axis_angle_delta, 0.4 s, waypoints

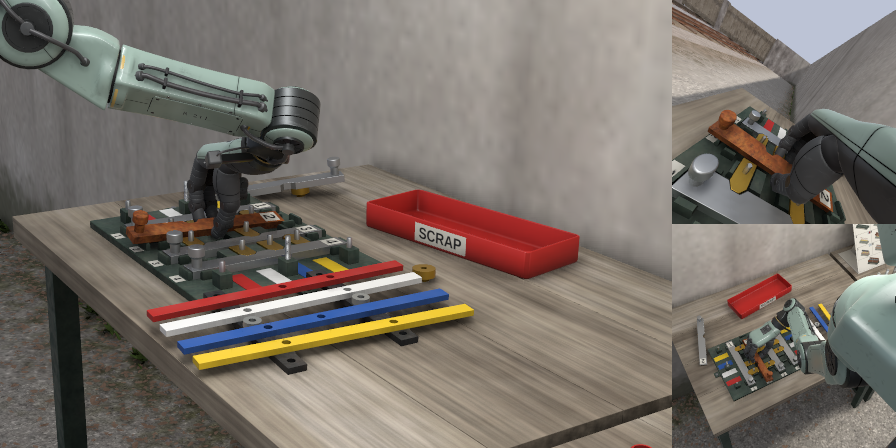R 552 -52 25, -1 30 -95, 13 95 30, 23, tips 20 35 148, 31 77 150, 8 78 149, -14 49 76. Base. Camera -262 -1365 501, 59 75 -30, 78 -62 1

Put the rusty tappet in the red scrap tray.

position: 0.0 0.0 2.5; rotation: -0.98 0.13 -0.14 0.4; gripper: 0.9; thumb: 0.4 4.0 -1.7; index: -0.3 -2.1 -0.7; middle: -0.1 -1.9 -0.9; ring: 0.0 0.1 -0.5
base: 0.0 0.0 0.0
